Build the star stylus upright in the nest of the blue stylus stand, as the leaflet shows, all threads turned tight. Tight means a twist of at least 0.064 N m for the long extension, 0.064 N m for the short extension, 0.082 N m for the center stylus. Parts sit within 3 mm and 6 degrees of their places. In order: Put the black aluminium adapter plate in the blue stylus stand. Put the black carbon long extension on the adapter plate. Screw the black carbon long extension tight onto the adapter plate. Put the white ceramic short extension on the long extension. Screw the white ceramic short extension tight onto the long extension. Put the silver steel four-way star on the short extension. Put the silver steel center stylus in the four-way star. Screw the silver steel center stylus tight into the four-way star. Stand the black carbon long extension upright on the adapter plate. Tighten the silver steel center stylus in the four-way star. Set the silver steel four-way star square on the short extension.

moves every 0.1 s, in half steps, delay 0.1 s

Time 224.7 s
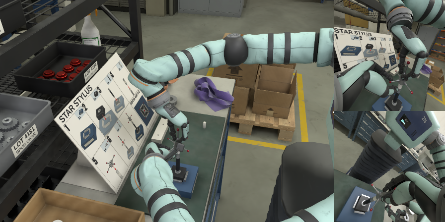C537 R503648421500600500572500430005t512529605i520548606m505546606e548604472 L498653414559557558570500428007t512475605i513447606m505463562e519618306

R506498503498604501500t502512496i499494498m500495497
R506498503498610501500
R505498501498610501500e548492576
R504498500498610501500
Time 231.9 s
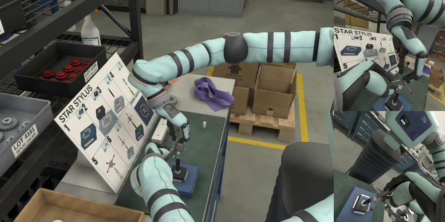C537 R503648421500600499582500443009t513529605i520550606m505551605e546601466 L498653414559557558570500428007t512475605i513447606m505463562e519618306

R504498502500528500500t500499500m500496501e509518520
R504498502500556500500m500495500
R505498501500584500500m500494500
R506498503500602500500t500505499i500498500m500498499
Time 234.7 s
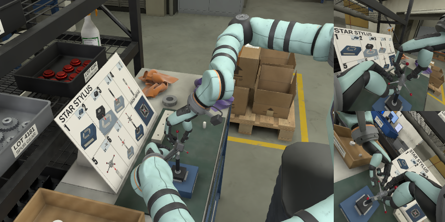C537 R504649421501600501402501480011t512527604i520553605m505547604e558597491 L498653414559557557570500428007t512475605i513447606m505463562e519618306

R502498503498390501500
R501496502498390501500
R500496500498390501500m500501500
R498496501497390499500
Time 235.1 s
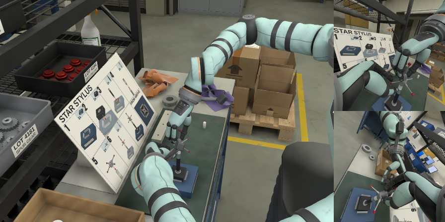C537 R504649421500600502441501419011t511527604i520553605m505548604e563600497 L498653414559557557570500428007t512475605i513447606m505463562e519618306

R500496500497390499500
R502496499497390499500
R501496497499390498500
R502496496499390498500
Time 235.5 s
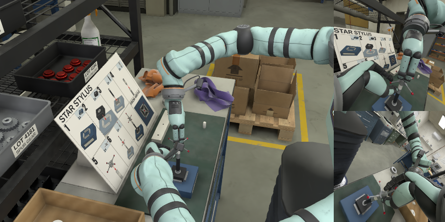C537 R503649422500600500520500402011t511527604i520553605m505549604e555605486 L498653414559557557570500428007t512475605i513447606m505463562e519618306

R502496496499390498500t501500501i500499500m500502502
R501494497502406499500t501503501i500495500m500498502
R502494499503430501500t501504500
R504496500503458501500t501505500i500494500m500495500
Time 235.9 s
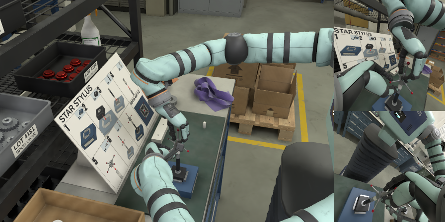C537 R503648421500600499578499438008t512529605i520550606m505548606e547602468 L498653414559557558570500428007t512475605i513447606m505463562e519618306

Rt500503500i500499500m500494500
R504498502502514499500t500504499i499497499m500499499
R504498502500538500500t501508497i499496498m500498498
R505498504500568500500t501510497i499495498
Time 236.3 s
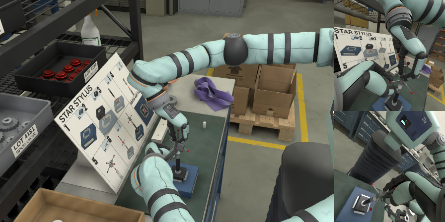C537 R503648421500600500574500433005t512530605i520549606m505545605e547603469 L498653414559557558570500428007t512475605i513447606m505463562e519618306

R505498501500594500500
R505498501500606500500t502509497i499494498m500498499
R505498501498610501500t503509497m500497499e551500586
R505498501499610503500
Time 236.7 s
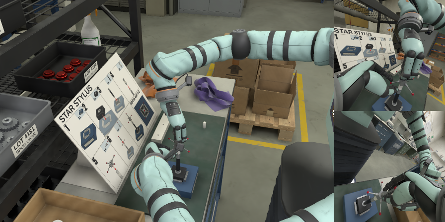C537 R504649421500600501506501400003t511532604i521549605m505544604e557605488 L498653414559557557570500428007t512475605i513447606m505463562e519618306

R504498500498610501500t504509497i498494498
R503498498498610501500i498493498
R503498498498610501500e510464517
R504500495498610501500
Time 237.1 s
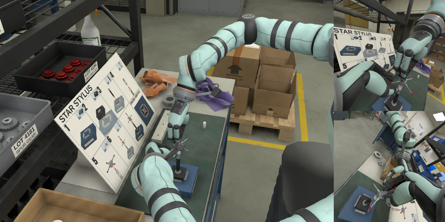C537 R504649421501600501423501436002t511532604i521549606m506544604e563597497 L498653414559557557570500428007t512475605i513447606m505463562e519618306

R502500496498610501500
R501500497501610502500
R501500497501610502500i498494497m500499499
R501498497501594502500t502504499i499497499m500499500
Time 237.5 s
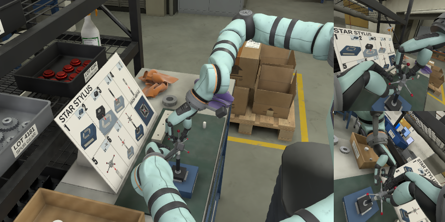C537 R504649421501600499400501503002t511532604i521549606m506544604e556593489 L498653414559557557570500428007t512475605i513447606m505463562e519618306

R501498497503570501500t500499500i500501500m500501500
R502498499504526502500
R503498501503478501500t500498500i500501500m500502500
R504498502500436500500t500498500i500502500m500503500
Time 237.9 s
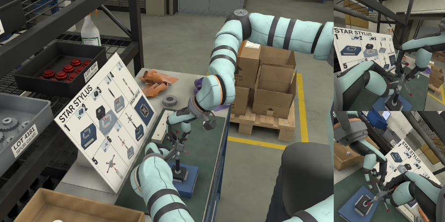C537 R504649420501600500402501517006t511530604i521551606m506545604e553591484 L498653414559557558570500428007t512475605i513447606m505463562e519618306

R506500506500408500500t500496500i500504500m500505500
R506498506500394500500t501495500i499505499m500509500
R502496503500390500500i499503499m500507501
R501496502498388501500i499501500
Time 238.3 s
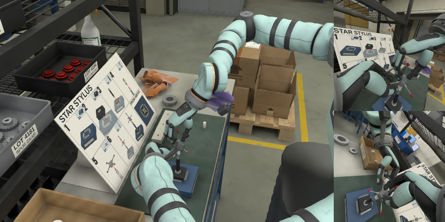C537 R504649421501600501413502450016t512525604i520555605m506553604e561596496 L498653414559557557570500428007t512475605i513447606m505463562e519618306

R498496501498390501500t501499500
R498496501497392499500i500499500
R500496500497390499500
R500496500497388499500
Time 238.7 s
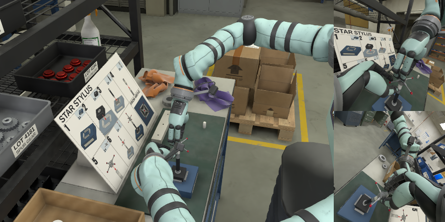C537 R504649422500600501478501402017t513525604i520554605m506554605e560601493 L498653414559557557570500428007t512475605i513447606m505463562e519618306

R501494497499388498500
R502494496499390498500
R502494496499390498500m500499500
R501496497500406500500t500504500i500496500m500495500
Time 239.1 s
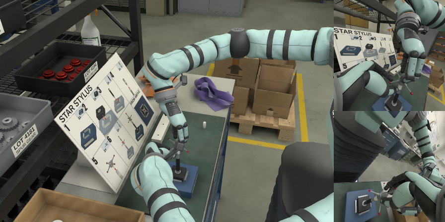C537 R503648422500600499558499419017t513525604i520554605m506554605e550603476 L498653414559557557570500428007t512475605i513447606m505463562e519618306

R501496497503430501500
R504496500503458501500t500504500i500496500m500495500
Rt500504500i500495500m500495500
R504496502502512499500t500504500m500495500
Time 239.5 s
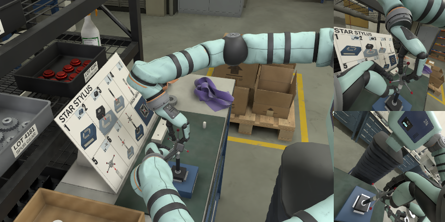C537 R503648421500600500582500443008t513528604i520550605m506548605e546601466 L498653414559557558570500428007t512475605i513447606m505463562e519618306

R504498502502538499500t500499500i500498500m500495500e513520527
R504498502500568500500t500501500m500499500
R504498502500594500500t501505498i499497499m500499499
R505498504500606500500t502511497i499495498m499498498
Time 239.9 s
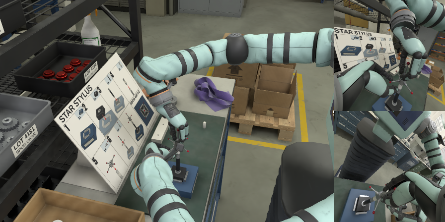C537 R503648421501600501546501411006t512528605i520549606m506545605e551606478 L498653414559557558570500428007t512475605i513447606m505463562e519618306

R506498503498610501500t502512496m499497498
R505498501498610501500t503510497i499494498
R504498500498610501500i498493498m500497499
R505498497499610503500
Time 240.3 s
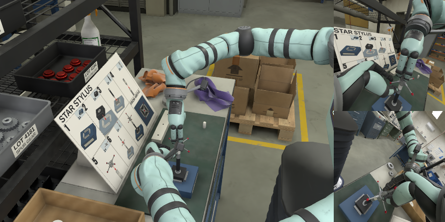C537 R504649422501600501465501406002t511532604i521549606m505543604e561605494 L498653414559557557570500428007t512475605i513447606m505463562e519618306

R505498497499608503500i498492497m500499499
R504498495498608501500e497482499
R502498496498610501500
R501498497501612502500
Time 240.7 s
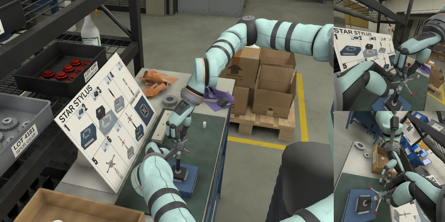C537 R504649421501600500407501463002t511531604i521548605m505543603e561599495 L498653414559557557570500428007t512475605i513447606m505463562e519618306

R501500497501610502500i498493498m500500501
R501498497501594502500t502504499i499497499m500499500
R501498497503570501500t500499500i500501500m500500499
R502498499503542501500m500501499
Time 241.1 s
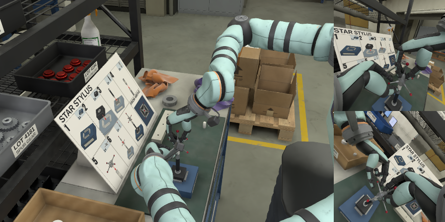C537 R504649421500600499405501531003t510531604i521549606m505543604e553595484 L498653414559557557570500428007t512475605i513447606m505463562e519618306

Rt500498500i500502500m500502500
R504498502503504501500t500498500i500502500m500503501
Rt501496500i500504500m500505501
Rm500505500
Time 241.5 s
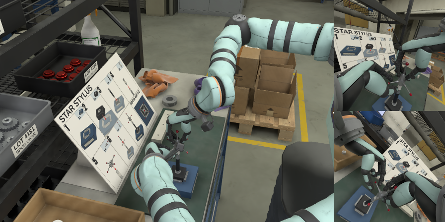C537 R504649421500600500407500538008t510528604i521552606m505546604e552594481 L498653414559557557570500428007t512475605i513447606m505463562e519618306

Rt500498500
Rm500501500
hold
R503496501500498500500
R504496500500492500500
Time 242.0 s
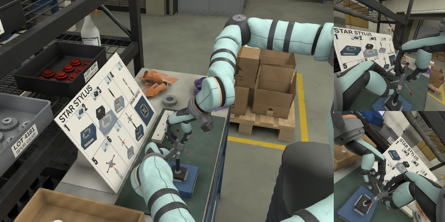C537 R504649421500600500407500538013t510526604i521554606m505549604e552594482 L498653414559557558570500428007t512475605i513447606m505463562e519618306

R504496500500474500500
R503496501500452500500
R502498503499432498500
R502498503497418499500
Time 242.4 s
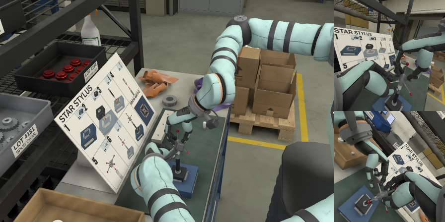C537 R504649421501600501401500512013t510526604i521554606m505549604e556597488 L498653414559557558570500428007t512475605i513447606m505463562e519618306

R502496503498412501500
R504496502498412501500t502500501i499498500m501502501
R503496501498424501500t502504501i499494500m501498502
R500496500498442501500m501497501
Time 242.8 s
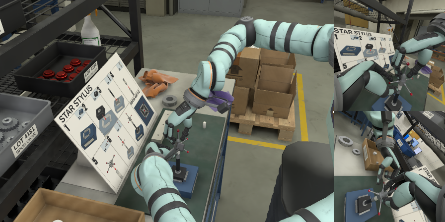C537 R504649421500600501414501449013t511526604i520553606m505550604e563600496 L498653414559557557570500428007t512475605i513447606m505463562e519618306

R500496500498466501500t501505500i500494499m500495500
Rt501501500i500493500m500500499
hold
Ri500495499
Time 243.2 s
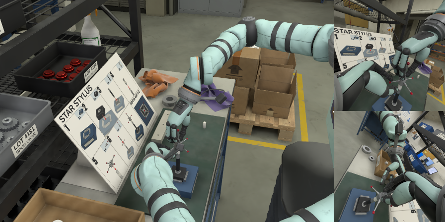C537 R504648421500600500427500432007t513528605i520546606m506548606e563601497 L498653414559557557570500428007t512475605i513447606m505463562e519618306

Rt501508498i499498498m499495499
Rt501513496i498496497m499493498
Rt501515496m499493498
R502498499500522500500t501513496i499495498m500493497
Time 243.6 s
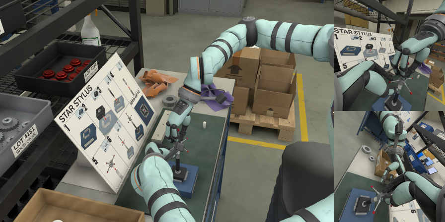C537 R504648421500600500426500432004t512530605i520545605m505548605e563601497 L498653414559557557570500428007t512475605i513447606m505463562e519618306

R503498498499554498500i499495498
R503498498500572500500
R502496499501574502500t502514495i498494498m499492496
R502496499500566500500t502516494m499491495
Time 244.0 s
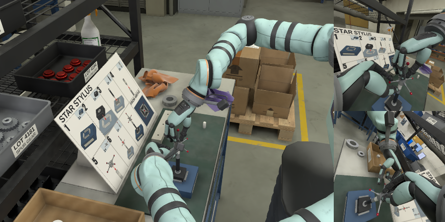C537 R504648421500600500403500474004t512530605i520544605m505548606e560599494 L498653414559557557570500428007t512475605i513447606m505463562e519618306

R503498498500556500500i498493497m499490495
R502496499501546502500
R502496499502538499500
R503496498502530499500
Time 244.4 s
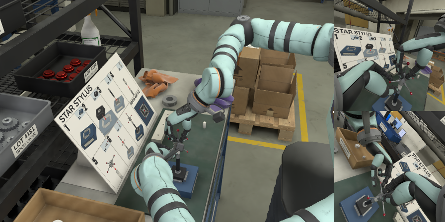C537 R504648421500600500400500507003t512531605i520544605m505548605e556596488 L498653414559557557570500428007t512475605i513447606m505463562e519618306

R504496500500526500500
R503496501500522500500
R502496499500518500500
R502496499500516500500
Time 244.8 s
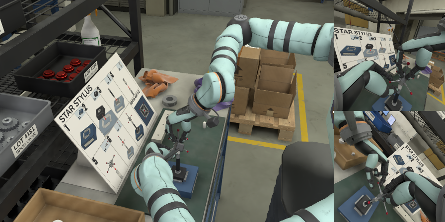C537 R504648421500600500403500526003t511530605i519544605m505548605e553595484 L498653414559557557570500428007t512475605i513447606m505463562e519618306

R503496501500516500500
R504496500500512500500t503516494i499495498
R503496501500510500500
hold
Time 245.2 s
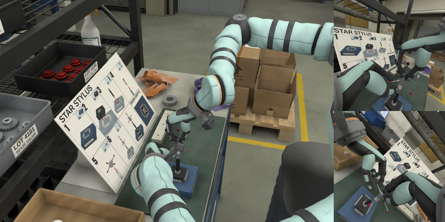C537 R504648421500600499407500536003t511531605i520543605m505548605e552593482 L498653414559557557570500428007t512475605i513447606m505463562e519618306

hold
R504496500500498500500t503515495i499496498
R504498500500490500500t501507498i499498499m500495498
R503498501500468500500t500499500i500501500m500501500
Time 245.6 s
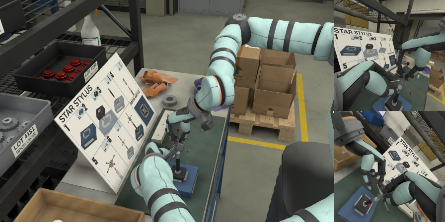C537 R504648421500600500407500535003t511531605i520544605m505548605e552594482 L498653414559557557570500428007t512475605i513447606m505463562e519618306

R503496501500444500500t500499500i500501500
R504498502500426500500t500498500i500501500m500502500
R504498502500416500500t500498500i500502500m500502500
R502498503498412501500t500496500i500504500m500504500
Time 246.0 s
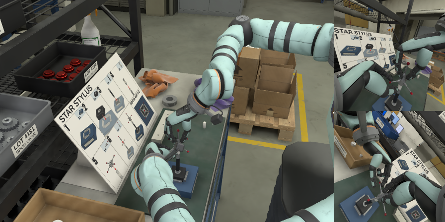C537 R504649421501600501400501490007t511528605i520546605m505550606e559599492 L498653414559557558570500428007t512475605i513447606m505463562e519618306

R501498502498414501500t501505500i500500501m501496500
R501496502498430501500t501507500i500497501m501494500
R500496500498450501500i500496500
R502496499497472499500t501504499m500498499
